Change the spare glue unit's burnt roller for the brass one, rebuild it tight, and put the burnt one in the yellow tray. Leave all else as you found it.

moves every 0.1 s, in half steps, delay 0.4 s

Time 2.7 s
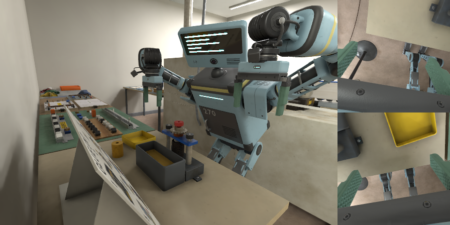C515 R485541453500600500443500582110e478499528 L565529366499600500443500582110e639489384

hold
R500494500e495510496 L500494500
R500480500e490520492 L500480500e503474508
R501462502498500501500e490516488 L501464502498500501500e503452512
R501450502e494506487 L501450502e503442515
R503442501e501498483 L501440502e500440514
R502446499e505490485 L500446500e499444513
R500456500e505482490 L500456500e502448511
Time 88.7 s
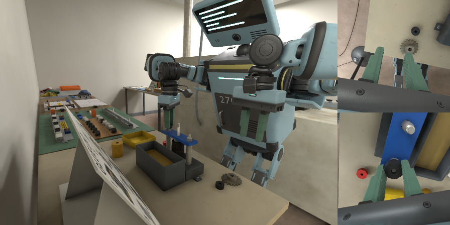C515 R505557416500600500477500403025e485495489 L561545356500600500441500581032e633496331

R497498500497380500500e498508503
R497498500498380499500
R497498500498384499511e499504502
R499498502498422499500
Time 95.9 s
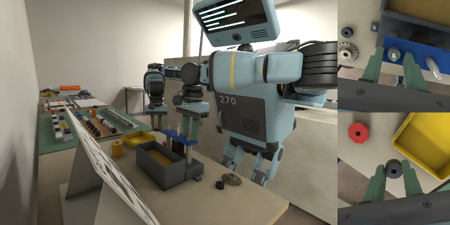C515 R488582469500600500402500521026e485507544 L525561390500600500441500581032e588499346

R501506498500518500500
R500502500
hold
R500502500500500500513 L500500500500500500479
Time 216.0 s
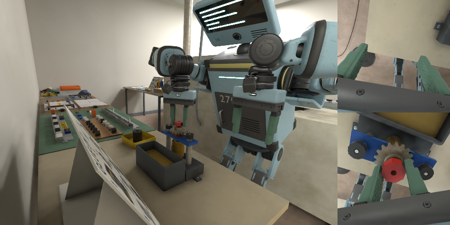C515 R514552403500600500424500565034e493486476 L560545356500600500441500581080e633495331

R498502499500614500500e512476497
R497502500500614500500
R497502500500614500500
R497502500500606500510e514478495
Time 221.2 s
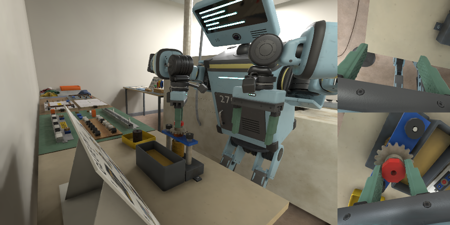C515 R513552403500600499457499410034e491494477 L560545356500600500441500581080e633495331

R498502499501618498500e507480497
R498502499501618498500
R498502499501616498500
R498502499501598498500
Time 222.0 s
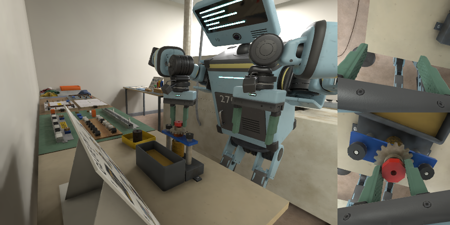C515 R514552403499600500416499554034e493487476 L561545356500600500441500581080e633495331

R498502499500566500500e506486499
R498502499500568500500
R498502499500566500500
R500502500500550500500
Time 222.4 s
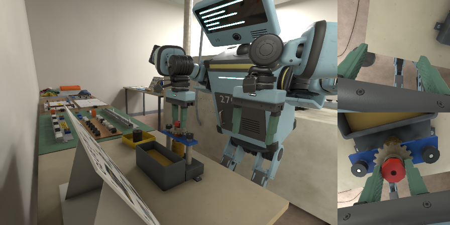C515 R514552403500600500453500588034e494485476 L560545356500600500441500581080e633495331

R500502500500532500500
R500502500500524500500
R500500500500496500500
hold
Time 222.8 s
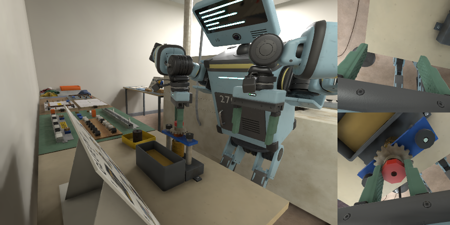C515 R513552403500600500497500600032e495483476 L560545356500600500441500581080e633495331

hold
hold
R500500500500496500500
R500500500500496500513
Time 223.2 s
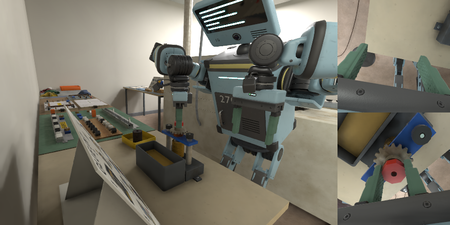C515 R513552403500600500499500600032e495483476 L560545356500600500441500581080e633495331

hold
hold
hold
R500494500
R500474500
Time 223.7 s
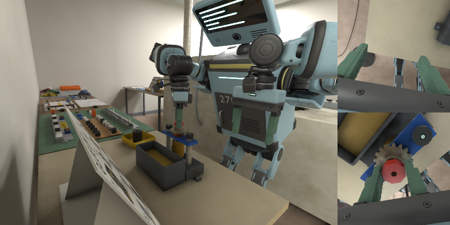C515 R513552403500600500498500600045e495483476 L560545356500600500441500581080e633495331

R495456506500498500535
R479458539500488500500e487476545
R460472572500476500500e470484579
R446486594500470500500e462496601
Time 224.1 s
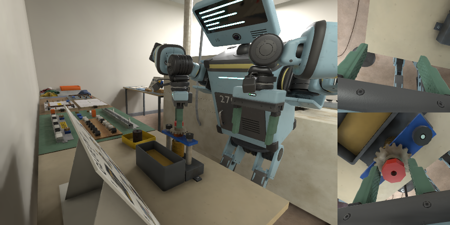C515 R513550403500600500497500600045e495482476 L560545356500600500441500581080e633495331

R442492601500468500500e464504607
R442500604500468500500e470512609
R443498602500468500500e479512611
R445502603503468500500e486518608
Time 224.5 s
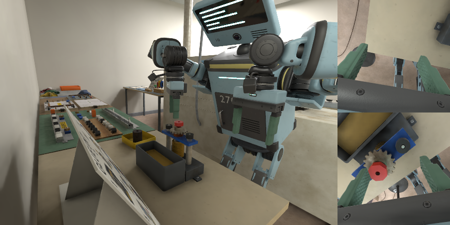C515 R504543419500600500479500598080e490479491 L560545356500600500441500581080e633494331

R443500602502468501500e494518607
R445506596500470500500
R452508586500474500500
R464508563502480501500
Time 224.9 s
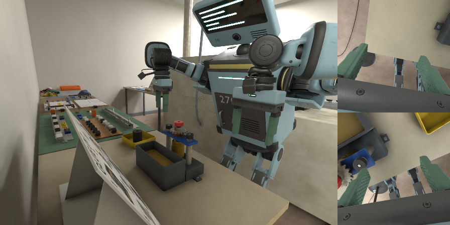C515 R494543439500600499459501591080e485482515 L560545356500600500441500581080e633495331

R478506541503486500500
R490504517
hold
hold
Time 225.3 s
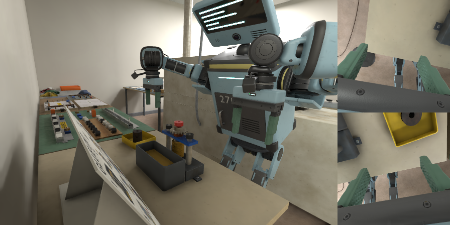C515 R484544457500600499442501582080e485487534 L560545356500600500441500581080e633495331

R500500500
hold
hold
hold
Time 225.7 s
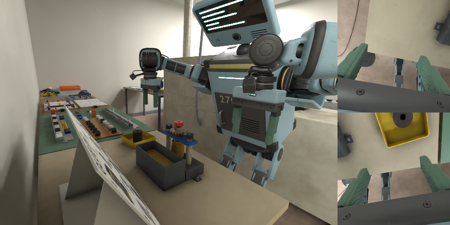C515 R482545459500600500440500580080e485488536 L560545356500600500441500581080e633495331

hold
hold
hold
hold
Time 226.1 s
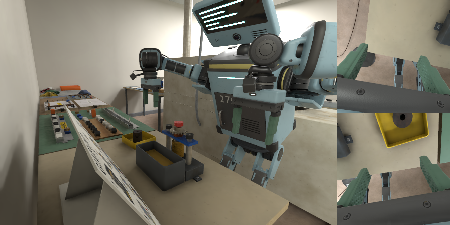C515 R482545459500600500440500580080e485488536 L560545356500600500441500581080e633495331

hold
hold
hold
hold
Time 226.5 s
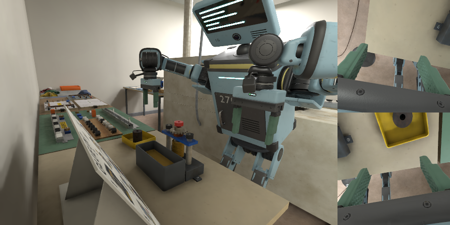C515 R482545459500600500440500580080e485488536 L560545356500600500441500581080e633495331

done
